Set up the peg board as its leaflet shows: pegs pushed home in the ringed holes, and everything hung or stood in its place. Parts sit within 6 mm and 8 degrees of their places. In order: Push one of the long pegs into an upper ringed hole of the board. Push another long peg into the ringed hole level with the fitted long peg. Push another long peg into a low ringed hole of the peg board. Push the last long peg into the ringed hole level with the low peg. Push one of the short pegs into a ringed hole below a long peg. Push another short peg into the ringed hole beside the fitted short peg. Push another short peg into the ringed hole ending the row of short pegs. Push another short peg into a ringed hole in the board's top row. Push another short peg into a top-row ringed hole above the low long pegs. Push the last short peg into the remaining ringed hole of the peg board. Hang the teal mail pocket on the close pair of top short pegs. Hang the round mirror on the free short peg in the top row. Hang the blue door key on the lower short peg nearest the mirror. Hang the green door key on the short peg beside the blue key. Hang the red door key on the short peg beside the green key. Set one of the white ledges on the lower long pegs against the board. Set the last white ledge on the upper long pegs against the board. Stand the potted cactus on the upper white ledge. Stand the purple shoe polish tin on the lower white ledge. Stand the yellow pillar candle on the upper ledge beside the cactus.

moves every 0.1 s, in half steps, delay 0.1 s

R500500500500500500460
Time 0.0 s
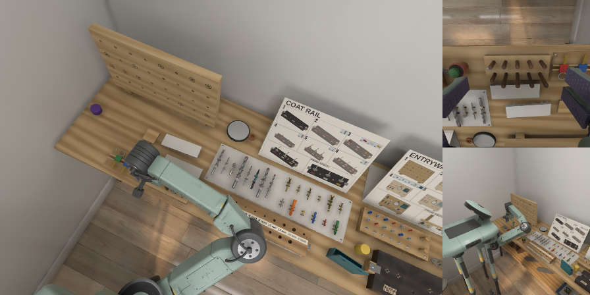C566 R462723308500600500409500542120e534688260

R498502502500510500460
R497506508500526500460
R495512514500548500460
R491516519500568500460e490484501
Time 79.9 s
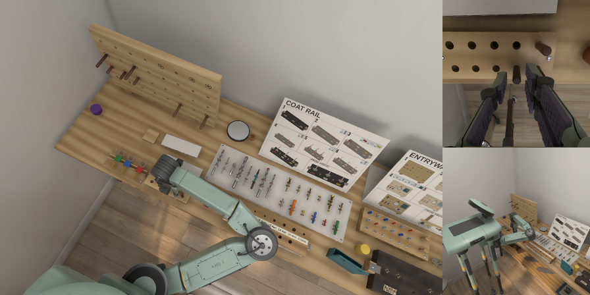C566 R472758311500600500591500459026e546707261

R500524500
R500510500
hold
hold
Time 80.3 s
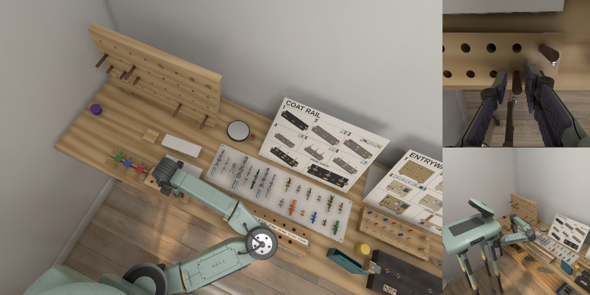C566 R472761311500600500591500459026e547708261

R500500500500498500474
hold
hold
hold
hold
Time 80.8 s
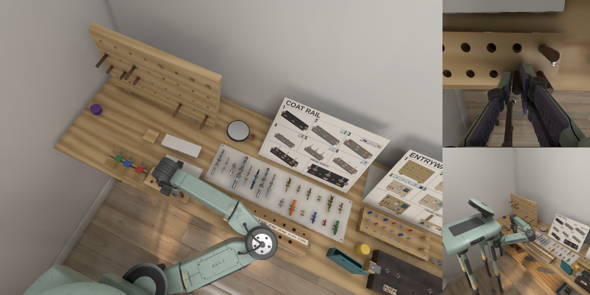C566 R472761311500600500592500460010e547708261

hold
hold
hold
hold
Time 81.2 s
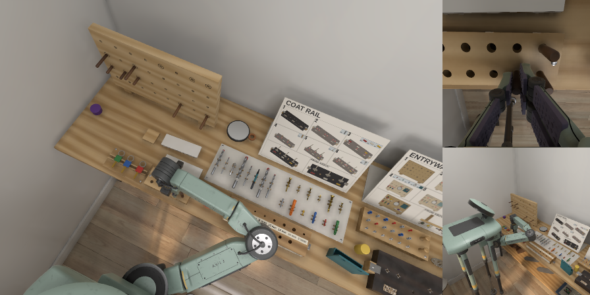C566 R472761311500600500592500460009e547708261

hold
R500478500
R500454502502500500500
R499430510506500498500
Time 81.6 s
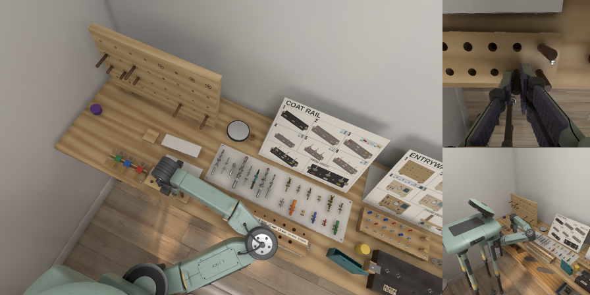C566 R472756311500600500592500460009e546706261

R496418524512500495500
R487424545521500491500e475452520
R484440565531500486500e470454528
R481450575535500484500e468456530
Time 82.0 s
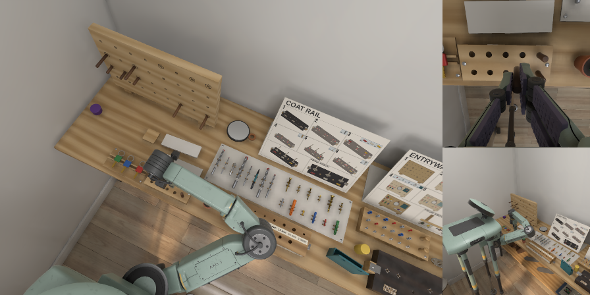C566 R470741320507599515592500460008e542696264

R481454577537500483500
R483458577539500485500
R483458575539500485500e472480530
R483456575539500485500e473496540
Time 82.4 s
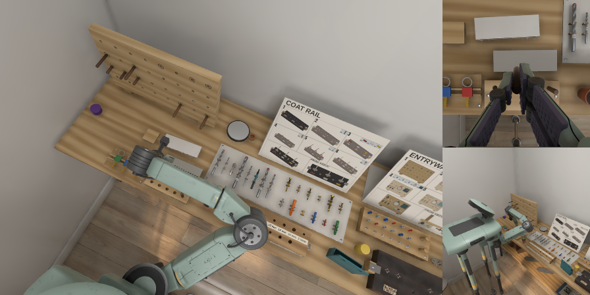C566 R466731336518590540592500460008e535688270

R481458575537500483500e471494540
R483458575537500483500e469500544
R481454577539500483500e469500542
R483458575539500485500e469500538
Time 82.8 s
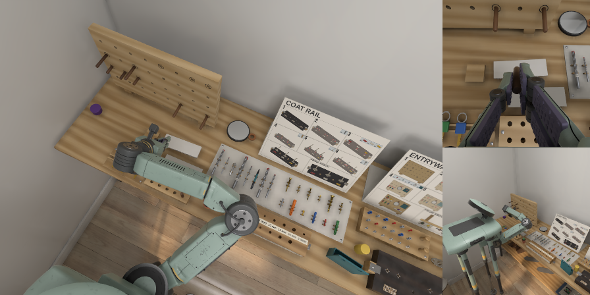C566 R463722352528574561591499460008e528688279

R481456575539500483500e469508542
R481456575539500483500e467504538
R481456577539500483500e467508538
R481454575539498483500e469516538
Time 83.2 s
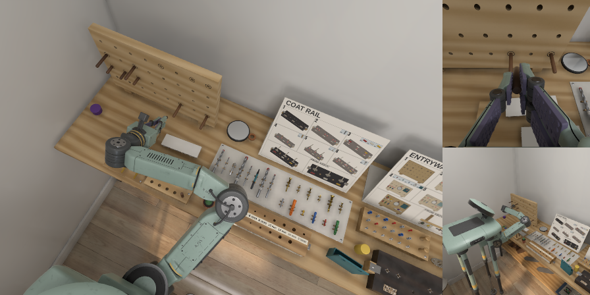C566 R459712368536551579591500459008e521689288

R481456573537498483500
R481456573537500483500
R481456573537500483500
R483460569537498485500
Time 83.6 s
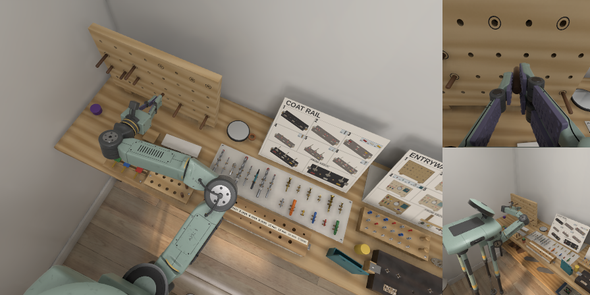C566 R455703384540524588591499459008e513688294

R484462563533498486500
R486468553527498488500
R489476541521500491500
R496488524514500493500
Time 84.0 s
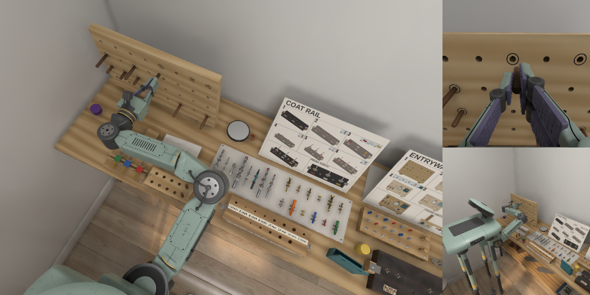C566 R452696395541502591591500459008e507688298

hold
hold
hold
hold
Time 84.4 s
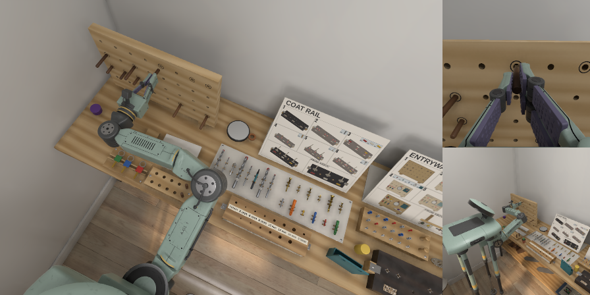C566 R452695396541500591591499459008e507688298

hold
R503502510500500502500
R507502520
R509502521
R507500520500498500500
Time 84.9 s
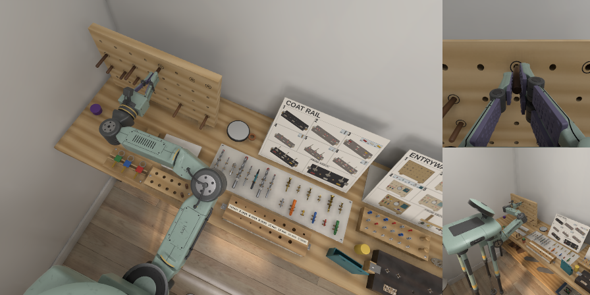C566 R453695399541500591591500459008e507689299

R507498520
R512500523
R512502527
R512500525
